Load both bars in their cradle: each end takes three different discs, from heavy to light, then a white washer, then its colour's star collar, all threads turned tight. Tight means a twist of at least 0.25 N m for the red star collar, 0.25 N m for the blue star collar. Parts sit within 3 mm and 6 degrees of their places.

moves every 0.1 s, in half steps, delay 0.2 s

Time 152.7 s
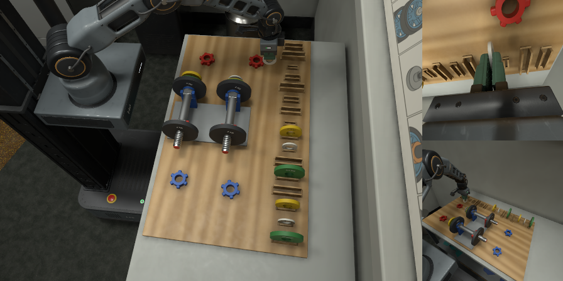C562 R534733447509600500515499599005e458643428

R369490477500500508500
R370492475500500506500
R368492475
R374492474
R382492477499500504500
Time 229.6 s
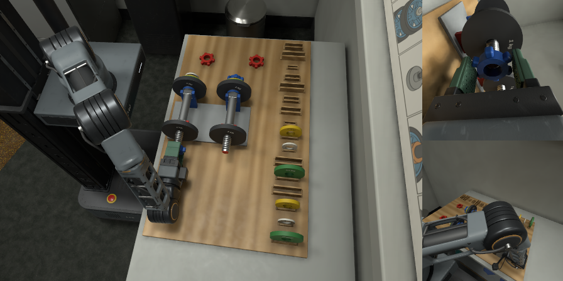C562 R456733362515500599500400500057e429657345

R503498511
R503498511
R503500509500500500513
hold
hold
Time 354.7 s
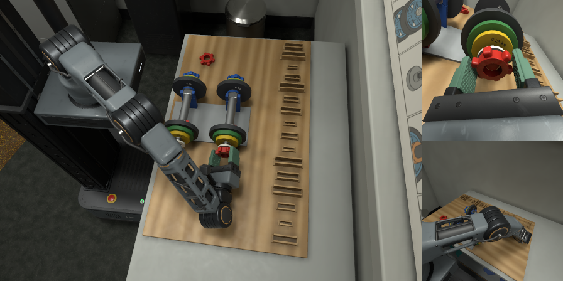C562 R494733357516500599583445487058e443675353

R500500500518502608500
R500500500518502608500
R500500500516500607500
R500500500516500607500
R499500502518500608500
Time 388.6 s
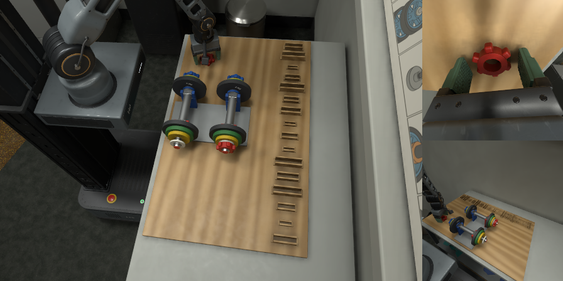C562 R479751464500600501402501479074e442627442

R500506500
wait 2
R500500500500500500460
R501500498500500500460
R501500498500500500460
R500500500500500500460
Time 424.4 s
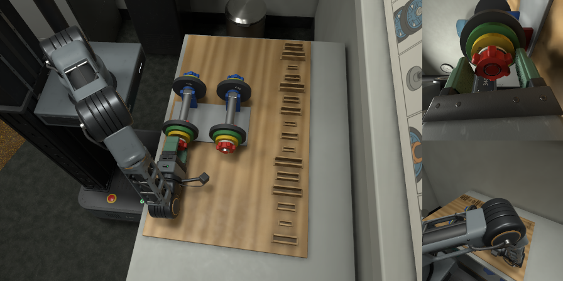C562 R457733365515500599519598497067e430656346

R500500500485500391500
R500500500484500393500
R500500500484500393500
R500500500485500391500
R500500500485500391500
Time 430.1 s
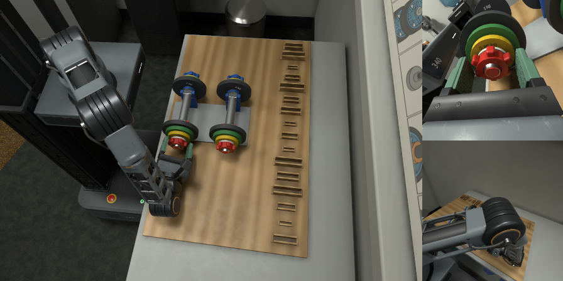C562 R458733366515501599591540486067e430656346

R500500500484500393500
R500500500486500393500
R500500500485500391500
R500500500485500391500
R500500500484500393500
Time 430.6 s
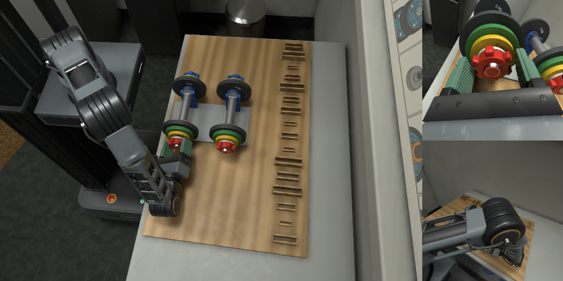C562 R457733366515500599577437488067e430656346

R500500500484500393500
R500500500487500412500
R500500500493500454500
hold
hold
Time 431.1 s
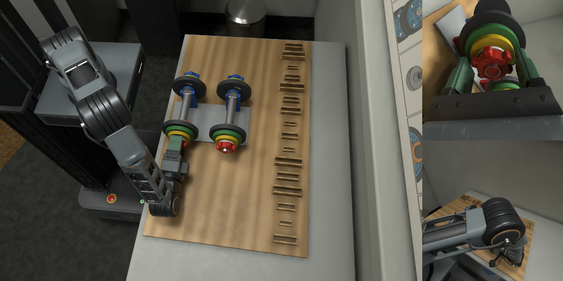C562 R457733366515500599501400500067e430656346

R500500500500500500460
R500500500500500500460
R500500500500500500460
hold
R500500500500500500460
R500500500500500500490
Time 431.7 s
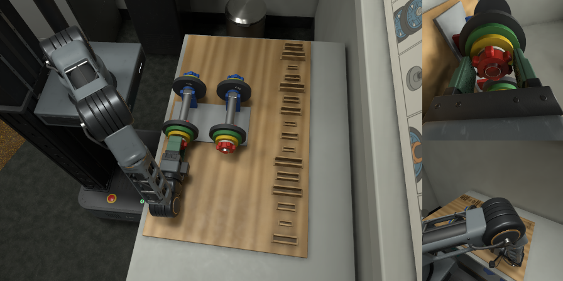C562 R458733366515500599499400500057e430656346

R500500500504500520490
R500500500509500561490
R499500502513500596500
R499500502515500609500
R499500502516500612500
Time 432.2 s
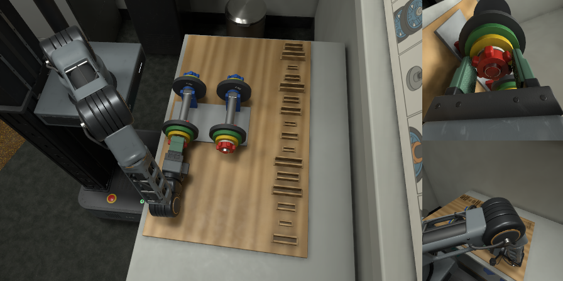C562 R458733366515500599527404496057e430656346

R499500502516500612500
R499500502515500609500
R499500502515500609500
R499500502515500609500
R499500502516500612500
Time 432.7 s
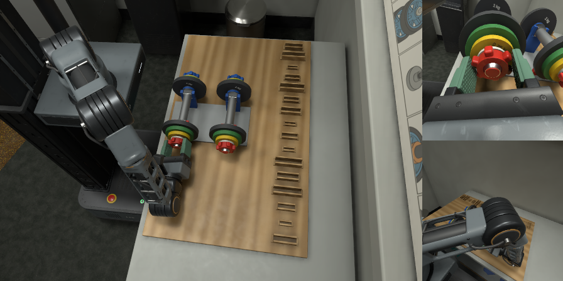C562 R458733366515500599592462486057e431656346

R499500502516500612500
R500500500515500609500
R500500500514500598500
R500500500510500576500
R500500500508500550500
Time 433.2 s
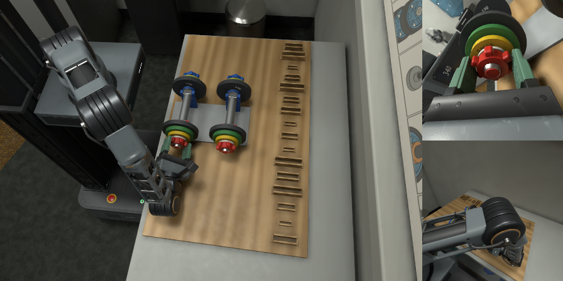C562 R457733366515500599575565488057e431655346

R500500500505500533500
R500500500503500524500
R500500500504500520500
R500500500502500520500
R500500500504500520500
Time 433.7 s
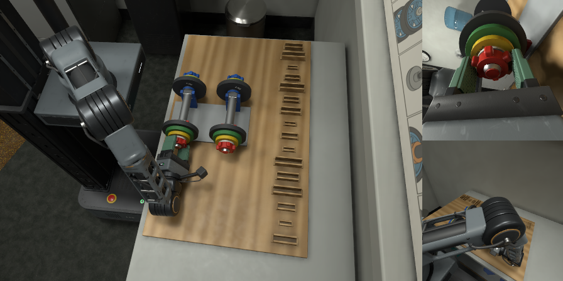C562 R457733366515500599545589493057e431655346

R500500500504500520500
R500500500504500520500
R500500500504500520500
R500500500504500520500
R500500500504500520500
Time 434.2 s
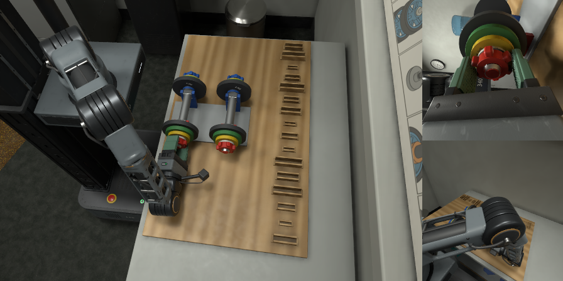C562 R457733367515500599528596495057e431655346

R500500500504500522500
R500500500504500522500
R500500500499500496500
hold
hold
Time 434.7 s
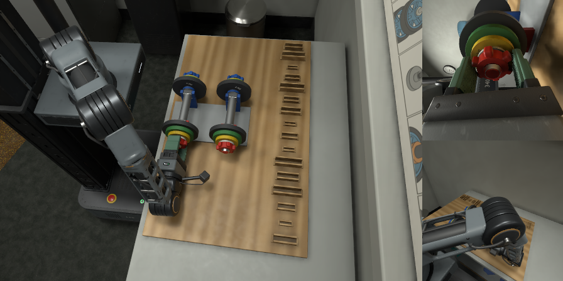C562 R458733367515500599515599497058e431655346

hold
hold
R500500500499500498513
hold
hold
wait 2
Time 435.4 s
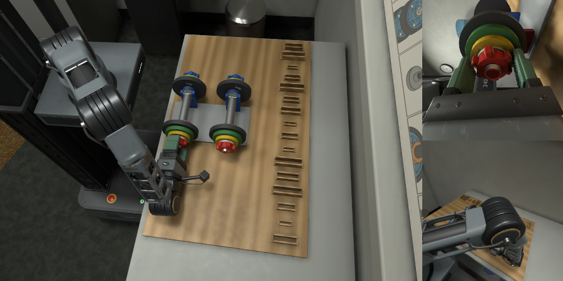C562 R457733367515500599519598497066e431655346

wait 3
R498500491
R498500480496500501500
R495502467487500502500
R494500458476500503500
R494484452463500505500
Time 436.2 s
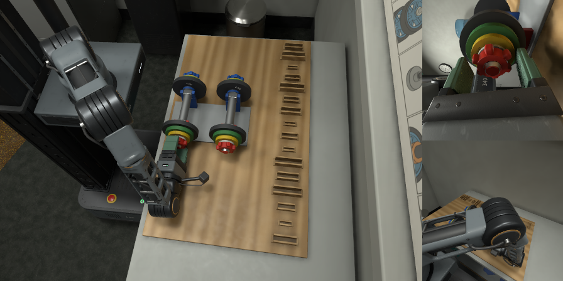C562 R457733365515502599520598495070e430655346

R493462448452500506500
R494436450452500506500
R495420455460500507500
R495414461472500504500
R495418467482498503500
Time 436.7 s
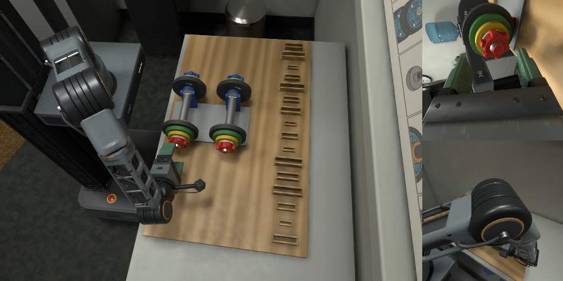C562 R455726352515535593515592463070e423639349

R495432475489498501500
R498448480494500500500
R498462487
R498474493499500502500
R499486498
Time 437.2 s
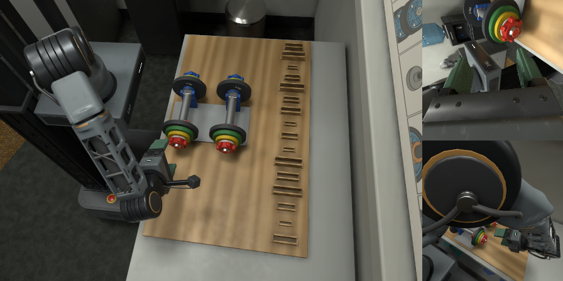C562 R454708345514550586513585449070e417625357

hold
hold
hold
hold
hold
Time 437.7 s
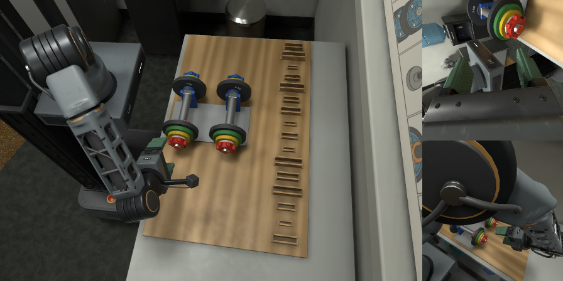C562 R454703343513550585512585448070e417623358

hold
hold
hold
hold
hold
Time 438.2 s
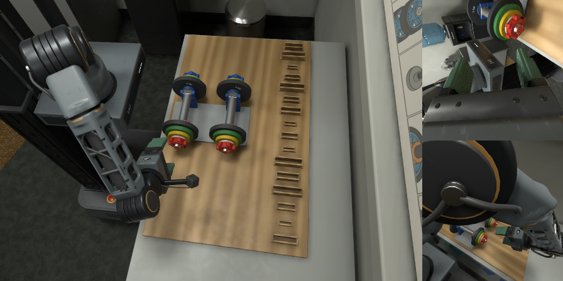C562 R454703344513550585512585448070e417623358

done
